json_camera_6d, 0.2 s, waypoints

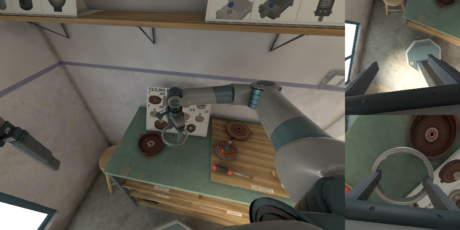R 12 110 738, 1 71 70, -43 -63 64, 107. L -359 137 309, 0 71 70, 96 -20 21, 128. Base. Camera 1592, 0 -71 -70
{"right": {"position": [0.012, 0.110, 0.738], "rotation": [-0.901, 0.308, -0.305, -0.433, -0.631, 0.643], "gripper": 0.107}, "left": {"position": [-0.359, 0.137, 0.309], "rotation": [-0.293, -0.673, 0.679, 0.956, -0.204, 0.211], "gripper": 0.128}, "base": [0.000, 0.000, 0.000]}

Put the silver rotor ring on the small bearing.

{"right": {"position": [-0.060, 0.106, 0.747], "rotation": [-0.900, 0.306, -0.309, -0.435, -0.636, 0.638], "gripper": 0.128}, "left": {"position": [-0.359, 0.137, 0.309], "rotation": [-0.293, -0.674, 0.679, 0.956, -0.204, 0.210], "gripper": 0.128}, "base": [0.000, 0.000, 0.000]}
